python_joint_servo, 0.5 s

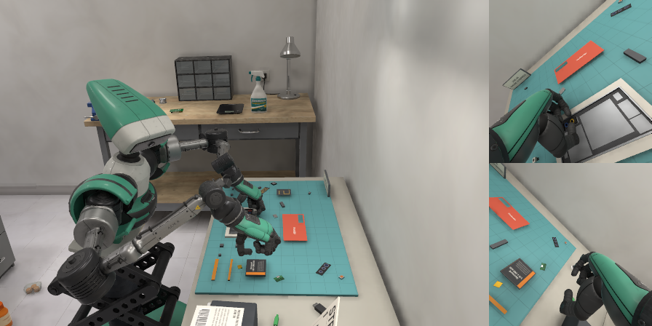R joints 95 80 -54 106 86 -80 16, 540 -359 140, 0 0 -100, 98 18 0, 16, tips 17 25 106, 17 69 107, 6 43 74, -10 40 66, -22 39 60. L joints 103 35 -82 119 59 -94 84, 495 37 16, -9 0 -100, -99 -5 9, 5, tips 17 -32 107, 18 -61 108, 7 -43 67, -10 -42 58, -21 -40 53. Torso joints 136. Base. Camera 583 -1165 752, -8 91 -40, 100 6 -4
right.servo_j([1.665, 1.390, -0.940, 1.859, 1.498, -1.392, 0.273])
right.gripper.move(0.016)
right.move_thumb(0.017, 0.025, 0.106)
right.move_index(0.017, 0.069, 0.107)
right.move_middle(0.006, 0.043, 0.074)
right.move_ring(-0.010, 0.040, 0.066)
right.move_little(-0.022, 0.039, 0.060)
left.servo_j([1.802, 0.619, -1.434, 2.080, 1.038, -1.644, 1.458])
left.gripper.move(0.005)
left.move_thumb(0.017, -0.032, 0.107)
left.move_index(0.018, -0.061, 0.108)
left.move_middle(0.007, -0.043, 0.067)
left.move_ring(-0.010, -0.042, 0.058)
left.move_little(-0.021, -0.040, 0.053)
torso.move(0.136)
base.move(0.000, 0.000, 0.000)

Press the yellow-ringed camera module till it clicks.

right.move_middle(0.006, 0.044, 0.075)
right.move_ring(-0.009, 0.040, 0.066)
right.move_little(-0.021, 0.039, 0.060)
left.servo_j([1.805, 0.617, -1.430, 2.077, 1.043, -1.647, 1.455])
left.move_thumb(0.017, -0.033, 0.106)
left.move_middle(0.006, -0.044, 0.074)
left.move_ring(-0.010, -0.040, 0.065)
left.move_little(-0.021, -0.039, 0.059)
